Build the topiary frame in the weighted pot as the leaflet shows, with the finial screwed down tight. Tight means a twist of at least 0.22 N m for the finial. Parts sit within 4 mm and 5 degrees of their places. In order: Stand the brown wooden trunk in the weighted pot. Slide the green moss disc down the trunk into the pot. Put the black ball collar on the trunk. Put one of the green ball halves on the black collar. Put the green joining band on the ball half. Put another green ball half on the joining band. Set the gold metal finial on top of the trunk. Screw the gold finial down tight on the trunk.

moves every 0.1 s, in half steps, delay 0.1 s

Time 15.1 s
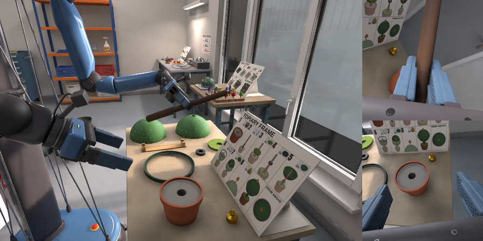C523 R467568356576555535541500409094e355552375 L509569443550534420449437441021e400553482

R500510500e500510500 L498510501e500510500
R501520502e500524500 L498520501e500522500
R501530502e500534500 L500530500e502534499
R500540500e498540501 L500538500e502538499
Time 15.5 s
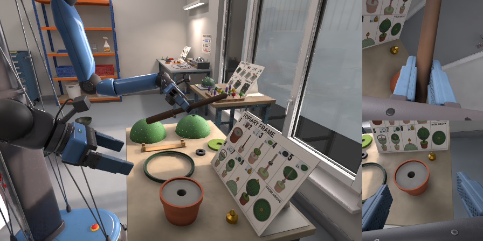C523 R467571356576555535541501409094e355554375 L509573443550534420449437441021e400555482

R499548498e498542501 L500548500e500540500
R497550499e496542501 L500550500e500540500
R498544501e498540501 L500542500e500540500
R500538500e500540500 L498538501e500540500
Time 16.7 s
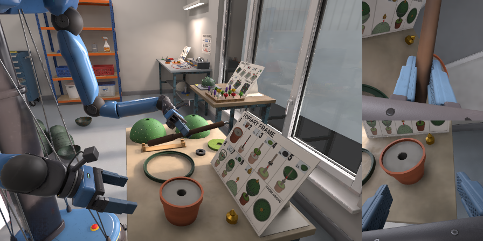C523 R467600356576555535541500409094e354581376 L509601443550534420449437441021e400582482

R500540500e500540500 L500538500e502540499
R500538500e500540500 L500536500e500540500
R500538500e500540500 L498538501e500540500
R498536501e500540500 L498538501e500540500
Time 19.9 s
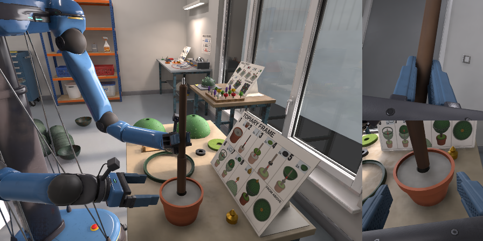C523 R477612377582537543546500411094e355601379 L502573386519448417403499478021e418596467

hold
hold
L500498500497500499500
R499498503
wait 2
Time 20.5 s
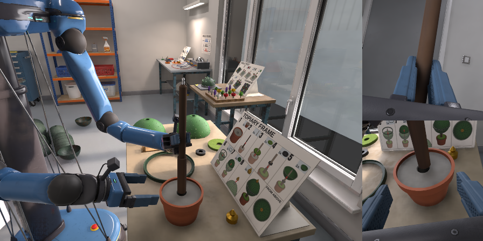C523 R477612377582537543547500411094e355601379 L502574386519447417403500478021e418596467

hold
L497504505
L496510508502500499500
L497514505
L501514502
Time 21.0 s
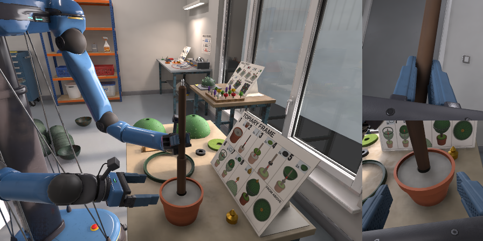C523 R477612377582537543547500411094e354601379 L501575387519448417403500478021e418596468

L500516500
L500518500
hold
L500502500
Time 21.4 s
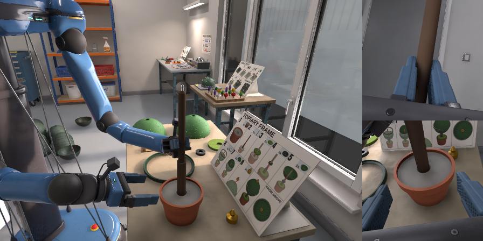C523 R477612377582537543547500411094e354601379 L501579387519448417403500478021e418596468

hold
hold
L500520500
L500540500
L500544500
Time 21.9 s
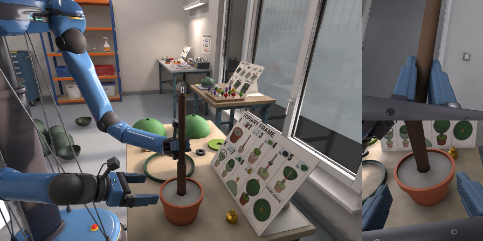C523 R477612377582537543547500411094e354601379 L501581387519448417403500478021e419596467

L500542500
L500534500
L498522501
L498512501
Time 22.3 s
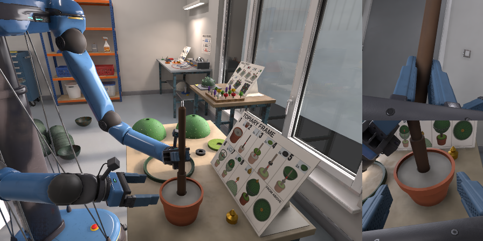C523 R477612377582537543547500411094e354601379 L502590387519447417403500478021e421594466

hold
hold
L500502500501500502539
hold
hold
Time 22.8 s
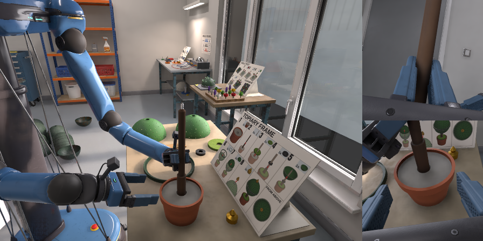C523 R477612377582537543547500411094e354601379 L501592387519448417403500478021e422594466

hold
hold
hold
hold
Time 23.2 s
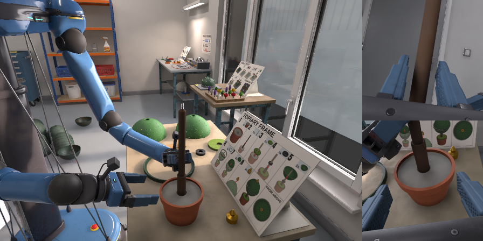C523 R477612377582537543547500411094e354601379 L501592387519448417403500478048e422594466

hold
hold
hold
L494492527
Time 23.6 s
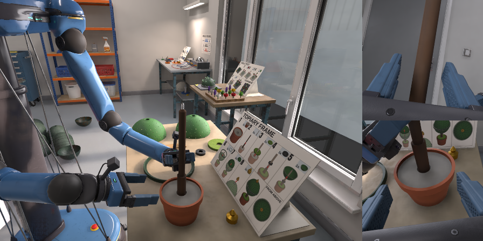C523 R477612377582537543547500411094e354601379 L501592387519448417403500478060e422594466

L488486556
R501498502 L491490570503500501500
L502496573506496505510
L524510576512492511500
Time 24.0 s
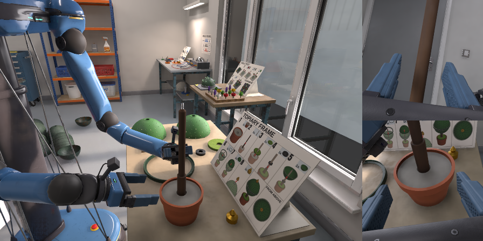C523 R477612377582537543547500411094e355601379 L500590397520449416403499478060e416597471

L545526582516488518500
L560536590522482523500
L565544595525478526500
L567544599525476528500
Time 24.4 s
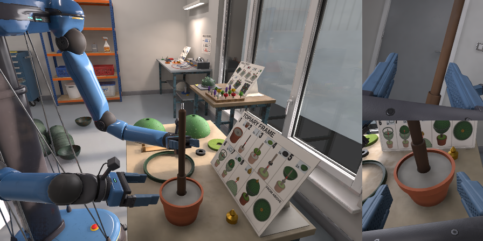C523 R477612377582537543547500411094e355601379 L509595415533463413406491468070e412599478

L567542599525476528500
L565542599525474528500
L562542602525472528500
L560544605524472528500
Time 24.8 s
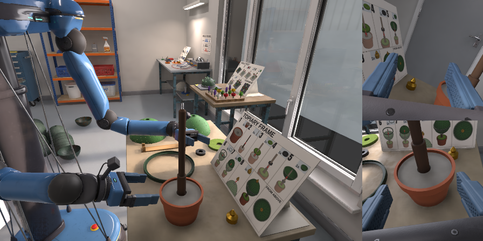C523 R477612377582537543547500411094e355601379 L523605438554489417417480448070e413599483

L559542607523470526500
L554542611525468526500
L550540612525468526500
L548540613525466526500
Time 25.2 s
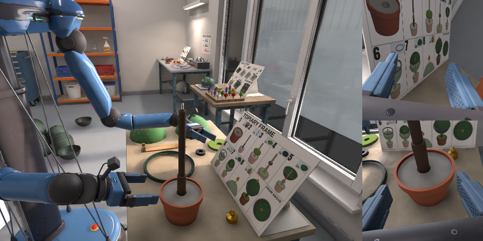C523 R477612377582537543547500411094e355601379 L536615462571516432436476427070e417597487

L547538615525464526500
L543538616525464526500
L539536618525464526500
L536532621526462523500
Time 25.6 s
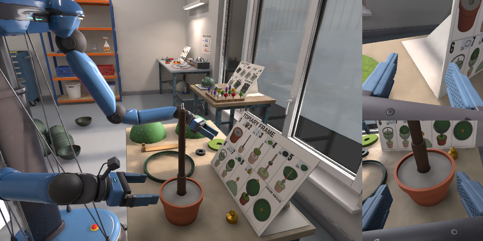C523 R477612377582537543547500411094e355601379 L547624488580542457462481410070e423595491

L532530620528462523500
L524524602525468519500
L516518577519474515500
L509510541511486507500
